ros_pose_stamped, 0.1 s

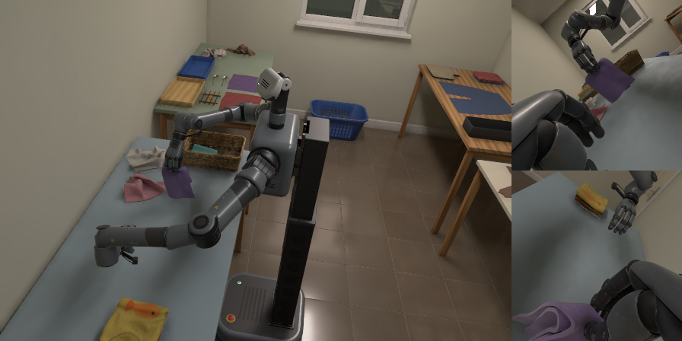R 478 -85 990, -1 -2 -100, 18 98 -2, 4, tips 19 40 121, 25 61 124, 6 60 124, -13 56 121. L 519 336 916, 2 -47 -88, -3 88 -47, 40, tips 17 -19 124, 26 -75 124, 6 -75 125, -15 -75 121. Base. Camera -18 1423 2098, 7 -82 -57, -98 -15 9
right_pose: {position: {x: 0.4778, y: -0.0852, z: 0.9904}, orientation: {x: -0.088, y: -0.996, z: 0.011, w: 0.002}}
right_gripper: {position: 0.0039}
right_thumb: {thumb_x: 0.0189, thumb_y: 0.0404, thumb_z: 0.1213}
right_index: {index_x: 0.0248, index_y: 0.0612, index_z: 0.1245}
right_middle: {middle_x: 0.0056, middle_y: 0.0604, middle_z: 0.1238}
right_ring: {ring_x: -0.0134, ring_y: 0.0563, ring_z: 0.1212}
left_pose: {position: {x: 0.5195, y: 0.3362, z: 0.9155}, orientation: {x: -0.014, y: 0.970, z: -0.244, w: 0.005}}
left_gripper: {position: 0.0398}
left_thumb: {thumb_x: 0.0165, thumb_y: -0.0186, thumb_z: 0.1238}
left_index: {index_x: 0.0261, index_y: -0.0750, index_z: 0.1245}
left_middle: {middle_x: 0.0056, middle_y: -0.0750, middle_z: 0.1247}
left_ring: {ring_x: -0.0151, ring_y: -0.0754, ring_z: 0.1209}
base: {forward: 0.0000, left: 0.0000, turn_left: 0.000}

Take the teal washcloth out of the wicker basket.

right_pose: {position: {x: 0.4729, y: -0.0468, z: 0.9644}, orientation: {x: -0.045, y: -0.999, z: 0.017, w: 0.000}}
right_gripper: {position: 0.0000}
right_thumb: {thumb_x: 0.0204, thumb_y: 0.0616, thumb_z: 0.1116}
right_index: {index_x: 0.0237, index_y: 0.0451, index_z: 0.1184}
right_middle: {middle_x: 0.0056, middle_y: 0.0535, middle_z: 0.1207}
right_ring: {ring_x: -0.0135, ring_y: 0.0558, ring_z: 0.1214}
left_pose: {position: {x: 0.5186, y: 0.3479, z: 0.9200}, orientation: {x: -0.015, y: 0.971, z: -0.238, w: 0.004}}
left_gripper: {position: 0.0397}
left_thumb: {thumb_x: 0.0167, thumb_y: -0.0188, thumb_z: 0.1237}
left_index: {index_x: 0.0265, index_y: -0.0750, index_z: 0.1244}
left_middle: {middle_x: 0.0056, middle_y: -0.0743, middle_z: 0.1247}
left_ring: {ring_x: -0.0151, ring_y: -0.0749, ring_z: 0.1209}
base: {forward: -0.0001, left: 0.0000, turn_left: 0.000}
